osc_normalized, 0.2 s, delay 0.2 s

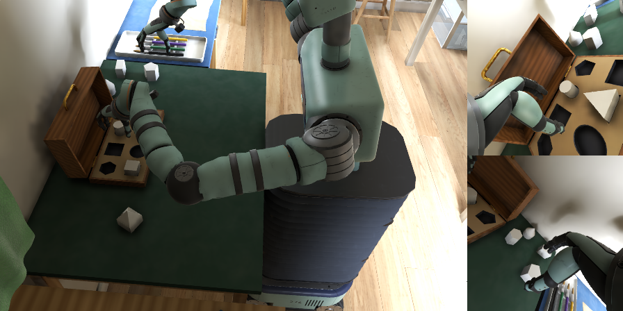R 571 -289 967, 0 0 -100, 100 0 0, 70, tips 13 -2 104, 17 81 105, 4 80 105. L 633 17 900, 1 0 -100, -93 38 -1, 62, tips 13 -2 105, 18 -76 105, 3 -76 105. Base. Camera 299 790 1728, -1 -65 -76, -100 -5 5

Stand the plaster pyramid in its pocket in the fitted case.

[0.000, 0.000, 0.000, 0.000, 0.000, 0.000, -0.73, 0.000, 0.000, 0.000, 0.000, 0.000, 0.000, 0.000, 0.000, 0.000, -0.076, 0.239, 0.001, 0.001, 0.001, -0.029, -0.53, 0.000, 0.000, 0.000, 0.000, 0.000, 0.000, 0.000, 0.000, 0.000, 0.000, 0.000, 0.000]
